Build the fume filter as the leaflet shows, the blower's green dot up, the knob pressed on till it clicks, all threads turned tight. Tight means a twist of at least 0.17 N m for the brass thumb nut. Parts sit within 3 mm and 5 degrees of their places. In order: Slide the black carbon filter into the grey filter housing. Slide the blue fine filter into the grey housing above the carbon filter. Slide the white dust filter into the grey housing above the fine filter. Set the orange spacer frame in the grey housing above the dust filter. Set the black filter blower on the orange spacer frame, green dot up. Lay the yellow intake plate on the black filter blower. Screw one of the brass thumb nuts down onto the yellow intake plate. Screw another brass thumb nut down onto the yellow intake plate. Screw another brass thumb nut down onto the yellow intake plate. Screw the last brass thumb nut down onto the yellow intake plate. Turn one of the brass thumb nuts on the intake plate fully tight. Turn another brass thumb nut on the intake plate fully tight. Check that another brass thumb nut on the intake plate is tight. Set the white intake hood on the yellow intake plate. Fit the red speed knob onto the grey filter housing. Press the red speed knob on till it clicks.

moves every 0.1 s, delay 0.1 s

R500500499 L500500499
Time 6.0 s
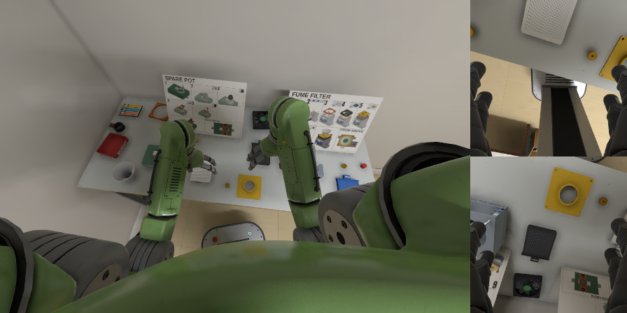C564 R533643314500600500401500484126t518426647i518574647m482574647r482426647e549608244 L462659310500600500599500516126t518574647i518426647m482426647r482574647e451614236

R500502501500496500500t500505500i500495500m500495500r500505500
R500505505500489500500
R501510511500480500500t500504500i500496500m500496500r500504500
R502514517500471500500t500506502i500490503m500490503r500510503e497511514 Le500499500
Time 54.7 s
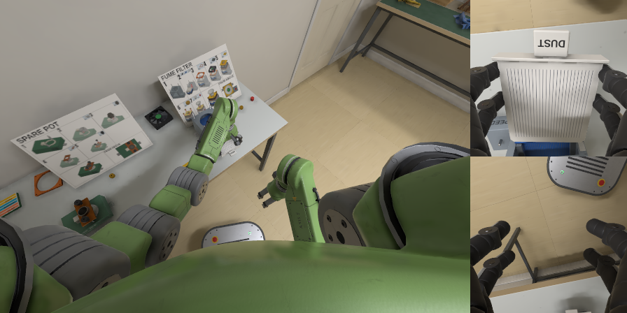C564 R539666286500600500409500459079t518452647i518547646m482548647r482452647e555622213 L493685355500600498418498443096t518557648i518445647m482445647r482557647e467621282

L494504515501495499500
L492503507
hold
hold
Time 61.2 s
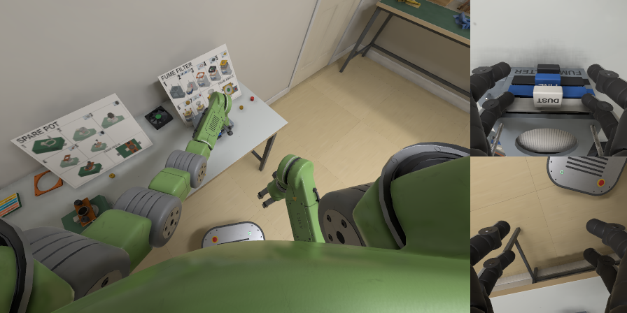C564 R539666286500600500409500459079t518452647i518547646m482548647r482452647e555622213 L480688375489599513422500437080t518548647i518452647m482452647r482547647e466614293

L499499499
L504498493
L509498485
L508499474498501498500
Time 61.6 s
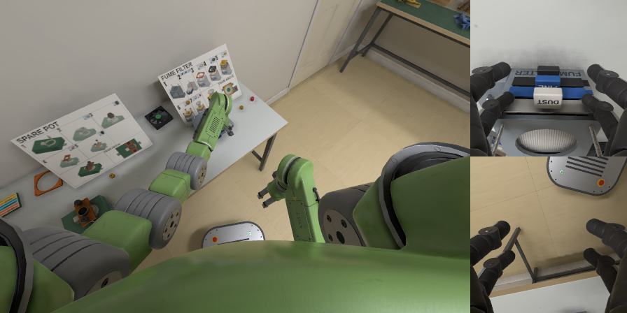C564 R539666286500600500409500459079t518452647i518547646m482548647r482452647e555622213 L481688373489598514422500437080t518548647i518452647m482452647r482548647e466615292

L500498466495503496500
L485497462493504495500
L471497462492505494500
L461497464492504495500
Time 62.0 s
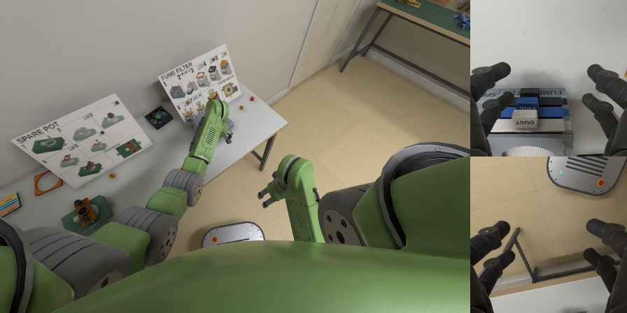C564 R539666286500600500409500459079t518452647i518547646m482548647r482452647e555622213 L479687359495600507420500440080t518548647i518452647m482452647r482548647e463623282

L456497467494503496500
L453497471
Re500501500 L452498473e482505476
L452497474498500500500
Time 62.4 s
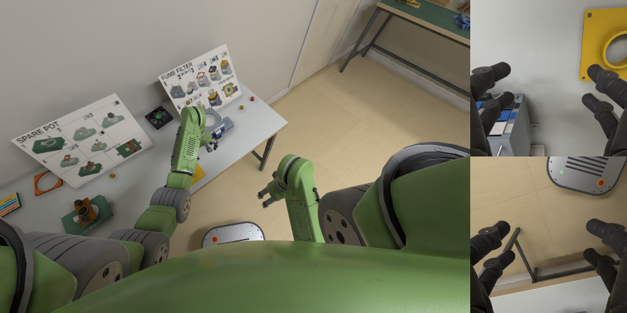C564 R540666286500600500409500459079t518452647i518547646m482548647r482452647e555622213 L461686347500600501417501444080t518548647i518452647m482452647r482548647e455629270

L452497473
L453498473
L453498473
L455497475500501501500
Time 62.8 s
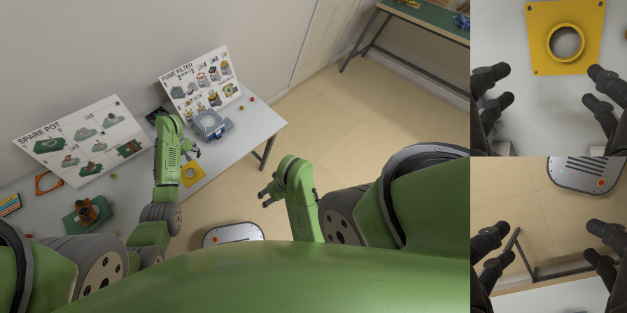C564 R539667287500600500409500459079t518452647i518547646m482548647r482452647e555624213 L441686336501600500417501444080t518548647i518452647m482452647r482548647e448631260

L460497477
L470498482
L480499488
L490499494
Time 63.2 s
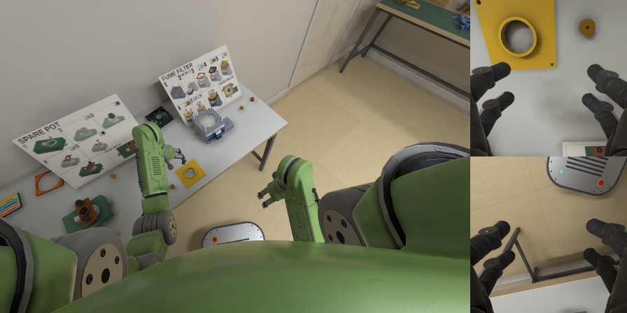C564 R540667287500600500409500459079t518452647i518547646m482548647r482452647e555623214 L427685328501600501417501444080t518548647i518452647m482452647r482548647e445632253

hold
hold
hold
hold
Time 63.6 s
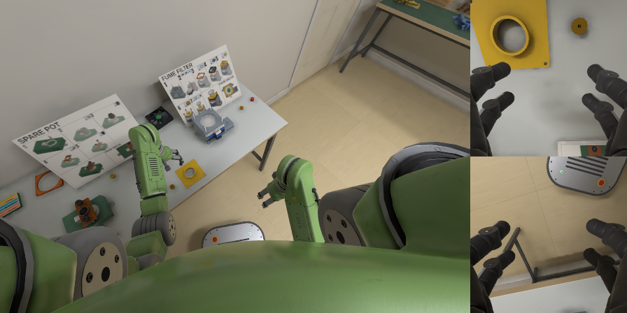C564 R539667287500600500409500459079t518452647i518547646m482548647r482452647e555623213 L425685327500600500417500444080t518548647i518452647m482452647r482548647e445632253

hold
L501500499
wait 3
B500502500
B501508500
B502517500
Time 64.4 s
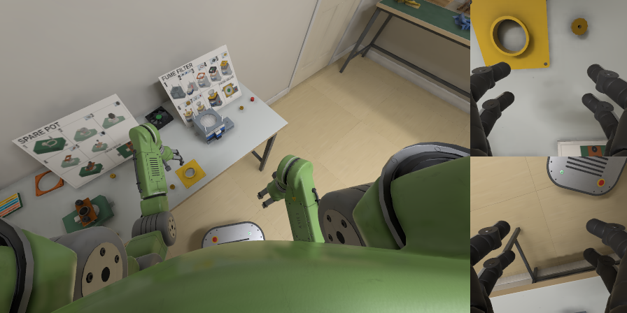C564 R539667287500600500409500459079t518452647i518547646m482548647r482452647e555623213 L425685327500600500417500444080t518548647i518452647m482452647r482548647e445632253

B504527500
B505536501
B506543501
B507550501
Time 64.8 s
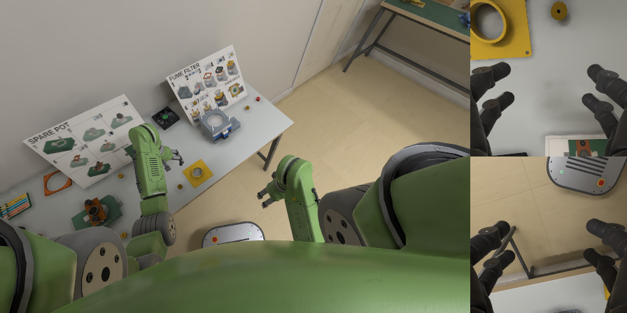C564 R538667286499600500409500459079t518452647i518547646m482548647r482452647e556623214 L424685326500600500417500444080t518548647i518452647m482452647r482548647e445632253

B508555501
B508560501
B508562501
B509564501
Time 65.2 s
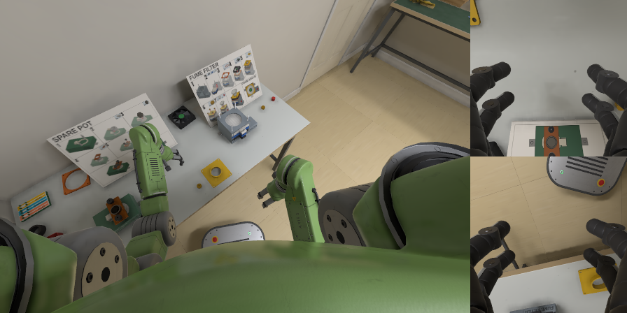C564 R539667286500600500409500459079t518452647i518547646m482548647r482452647e558623213 L425685327500600500417500444080t518548647i518452647m482452647r482548647e448632253

B509564501
B509564501
B509561501
B509557501
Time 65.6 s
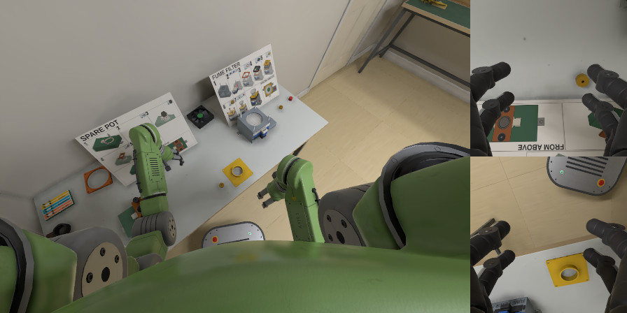C564 R540667287500600500409500459079t518452647i518547646m482548647r482452647e559623213 L425685327500600500417500444080t518548647i518452647m482452647r482548647e449632253

B507552501
B506546501
B505539500
B505531500
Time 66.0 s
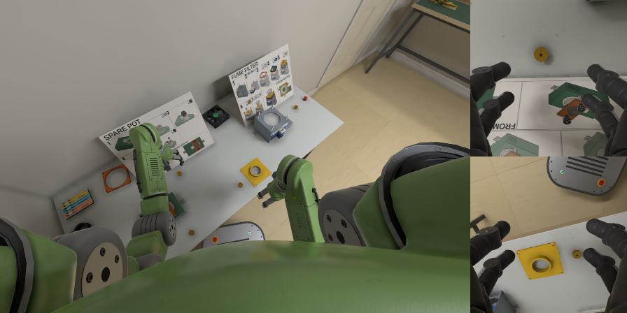C564 R540667287500600500409500459079t518452647i518547646m482548647r482452647e559623213 L426685327501600500417501444080t518548647i518452647m482452647r482548647e448632253

B503522500
B502512501
hold
hold
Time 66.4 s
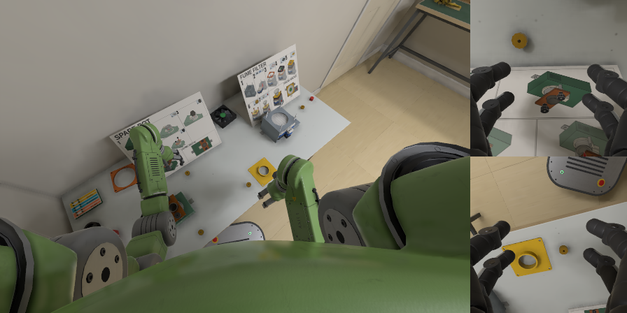C564 R541667287500600500409500459079t518452647i518547646m482548647r482452647e557623213 L426685327501600500417501444080t518548647i518452647m482452647r482548647e447632253

hold
hold
hold
hold
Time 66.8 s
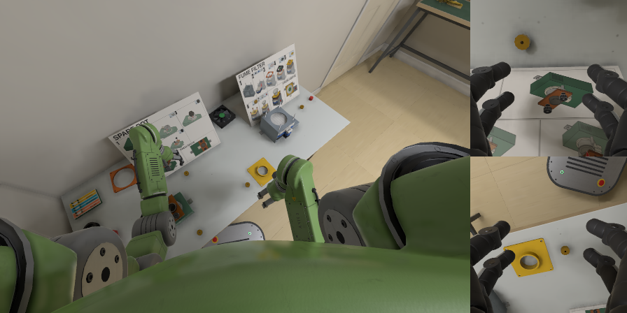C564 R539667287500600500409500459079t518452647i518547646m482548647r482452647e554623213 L425685327500600500417500444080t518548647i518452647m482452647r482548647e444632253

L493496493t500505500i500495500m500495500r500505500
L487490486500501500500t500510500i500489500m500489500r500510500
L479484478500502500500t500515500i500485500m500485500r500515500
L472481473500503500500t500517500i500483500m500483500r500517500
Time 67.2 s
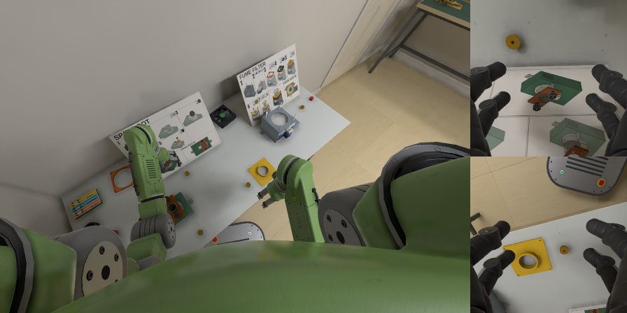C564 R540667286500600500409500459079t518452647i518547646m482548647r482452647e556623213 L422683323500600500416501445095t518555647i518445647m482445647r482555647e445632251

L463482472500503500500t500516499i500484499m500484499r500516499
L455487474
L451492478499502500500i500495500m500495500
L449495481t500501500
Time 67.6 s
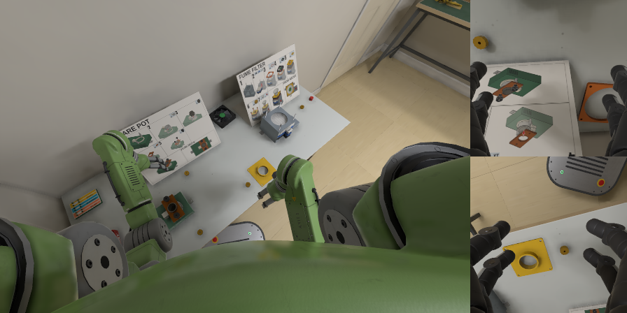C564 R539667287500600500409500459079t518452647i518547646m482548647r482452647e555624214 L405676312501600501415501448126t518574646i518427646m482427646r482573646e443630247

L448497484499502501500
L448499486
L447501489500501501500
L447504492500501501500
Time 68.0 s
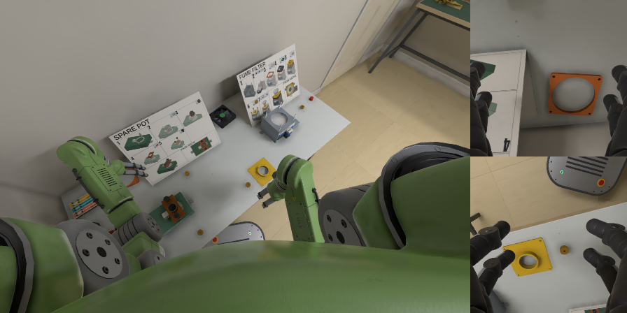C564 R540667287500600500409500459079t518452647i518547646m482548647r482452647e555623213 L383675306501600500413501450126t518574646i518426647m482426647r482574646e436628250

L450509501500501501500
L455514512500501501500
L466519525500502501500
L479525535
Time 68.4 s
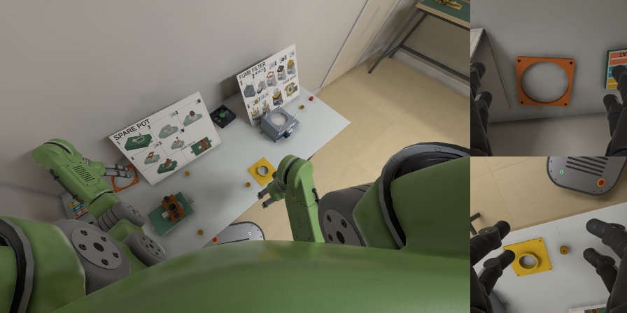C564 R540667287500600501409500459079t518452647i518547646m482548647r482452647e556623214 L363680308501600500413501452126t518574646i518426647m482426647r482574646e423625257

L490530536
L495533529
L499528517
L502520506
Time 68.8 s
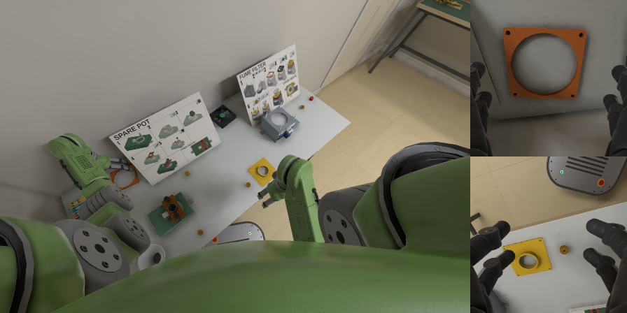C564 R540667286500600500409500459079t518452647i518547646m482548647r482452647e556623213 L358693320501600499412501453126t518574646i518426647m482426647r482574646e414621267

L502511501501501501500
hold
hold
hold
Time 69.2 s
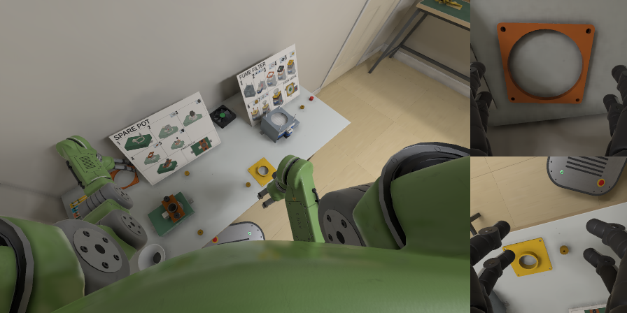C564 R540667286500600500409500459079t518452647i518547646m482548647r482452647e556623213 L358697322501600500412500453126t518574646i518426647m482426647r482574646e413622269

hold
hold
L502499499
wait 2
L501498500
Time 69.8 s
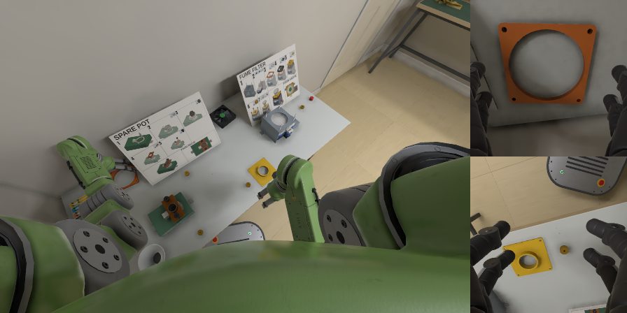C564 R540667286500600500409500459079t518452647i518547646m482548647r482452647e556623213 L359697321501600500412500453126t518574646i518426647m482426647r482574646e413622269

hold
hold
L502506499
L504513499500499501500
L504518499
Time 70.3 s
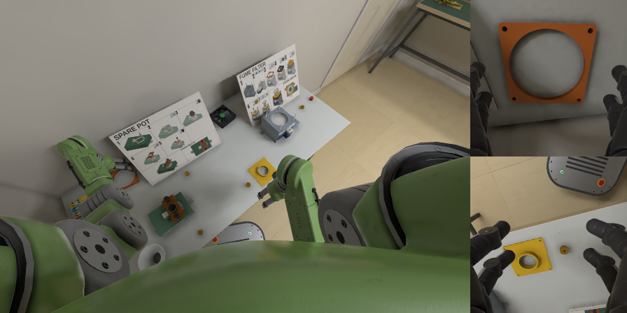C564 R540667287500600500409500459079t518452647i518547646m482548647r482452647e556623213 L359698322501600500412500453126t518574646i518426647m482426647r482574646e413622269

L502519499
L501516499501500500500
L501513499
L501507499
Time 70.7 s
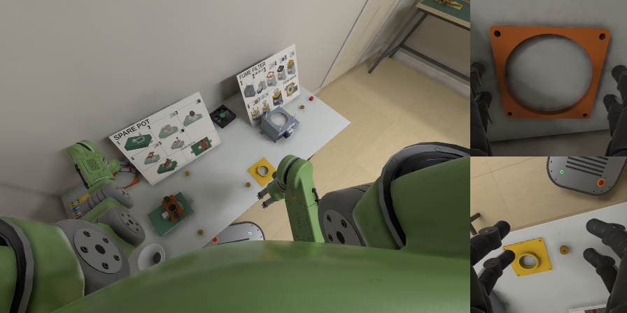C564 R540667287500600500409500459079t518452647i518547646m482548647r482452647e556623213 L360706321500600500412500453126t518574646i518426647m482426647r482574646e413622270

hold
L501499499
hold
Lt500496500i500503500m500503500r500496500
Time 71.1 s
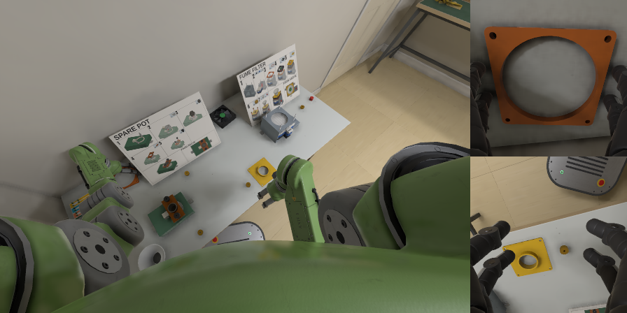C564 R540667286500600500409500459079t518452647i518547646m482548647r482452647e556623213 L360708321500600500412500453126t518574646i518426647m482426647r482574646e413622270

Lt500491500i500509500m500509500r500491500
Lt500489500i500511500m500511500r500494500
Lt500496500i500504500m500504500r500495500
Lt500497502i500507502m500507502r500490502
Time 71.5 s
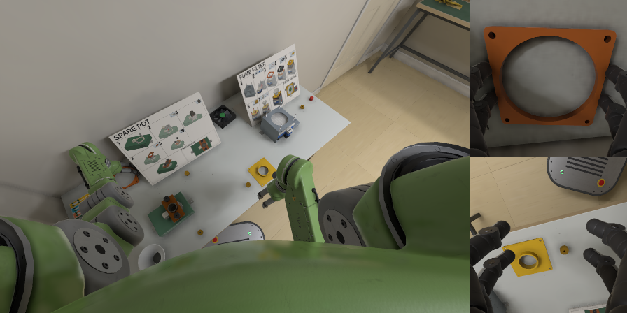C564 R540667287500600500409500459079t518452647i518547646m482548647r482452647e556623213 L360708321500600500412500453117t518566646i518434646m482433647r482567646e413622270

Lt500482504i500530504m500530504r500467503
Lt500466503i500552500m500552500r500448499
Lt500461501i500559496m500559496r500440495
L501498499
L501490499
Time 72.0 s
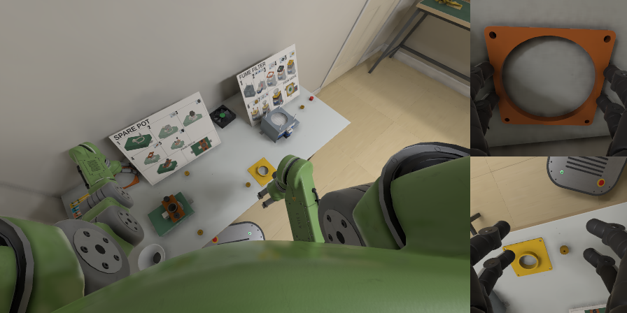C564 R540667287500600500409500459079t518452647i518547646m482548647r482452647e556623213 L360708322500600500412500453113t518565648i518435647m482435647r482564647e413622270

L501480499
L503468494
L506460486500499500500
L510455478
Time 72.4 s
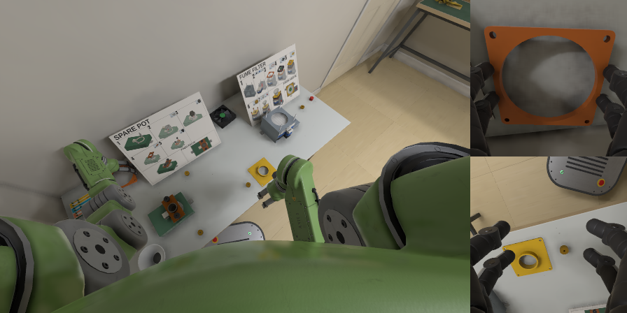C564 R540667286500600500409500459079t518452647i518547646m482548647r482452647e556623213 L360701320500600500412500453113t518565648i518436647m482435647r482564647e415624267

L514454472500498500500
L518455469
L521457470499498499500
L528460476499497499500
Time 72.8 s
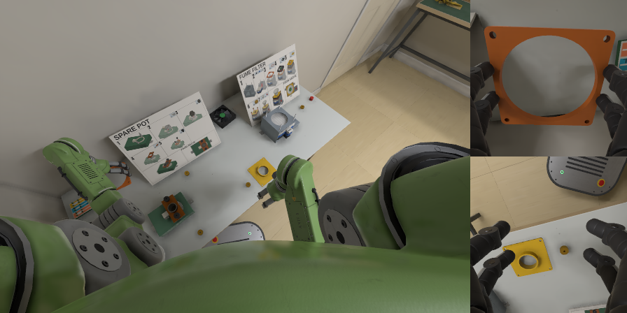C564 R540667287500600500409500459079t518452647i518547646m482548647r482452647e556623213 L365682310499600501413500451113t518565648i518435647m482435647r482564647e423626258

L536463483499497499500
Re500501500 L545469492499498499500e526491485
L550475500499498499500
L552483507499498499500
